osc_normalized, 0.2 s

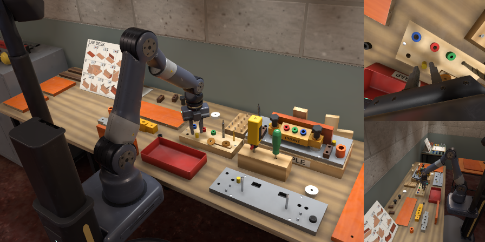R 468 -45 70, 0 0 -100, 72 -70 0, 27. Base. Camera -488 -740 899, 65 53 -55, 58 -81 -9

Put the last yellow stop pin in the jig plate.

[0.001, 0.002, -0.064, 0.000, 0.000, 0.000, 0.56, 0.000, 0.000, 0.000]
